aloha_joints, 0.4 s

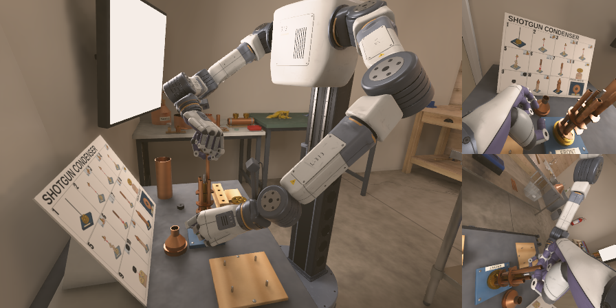R joints 54 9 -67 73 85 -64 -74, 522 112 228, 19 17 -97, -46 89 7, 0, tips 18 35 106, 19 54 108, 7 45 63, -10 43 56, -22 41 51. L joints 55 42 -107 60 19 28 110, 569 197 96, -12 -76 -64, -99 15 0, 11, tips 18 -28 107, 18 -66 108, 6 -43 74, -10 -40 66, -21 -39 59. Torso joints 860. Base. Camera 815 694 464, -51 -80 -31, -85 53 3
[0.967, 0.739, -1.862, 1.050, 0.328, 0.491, 1.915, 0.12, 0.018, -0.028, 0.107, 0.018, -0.066, 0.108, 0.006, -0.043, 0.074, -0.010, -0.040, 0.066, -0.021, -0.039, 0.059, 0.949, 0.161, -1.170, 1.267, 1.479, -1.110, -1.291, 0.00, 0.018, 0.035, 0.106, 0.019, 0.054, 0.108, 0.007, 0.045, 0.063, -0.010, 0.043, 0.056, -0.022, 0.041, 0.051, 0.860, 0.000, 0.000, 0.000]

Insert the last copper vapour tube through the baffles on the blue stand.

[0.967, 0.739, -1.862, 1.050, 0.328, 0.491, 1.915, 0.12, 0.018, -0.028, 0.107, 0.018, -0.066, 0.108, 0.006, -0.043, 0.074, -0.010, -0.040, 0.066, -0.021, -0.039, 0.058, 0.937, 0.157, -1.173, 1.251, 1.475, -1.100, -1.309, 0.00, 0.018, 0.041, 0.103, 0.020, 0.048, 0.104, 0.007, 0.044, 0.063, -0.010, 0.044, 0.056, -0.021, 0.041, 0.052, 0.860, 0.000, 0.000, 0.000]
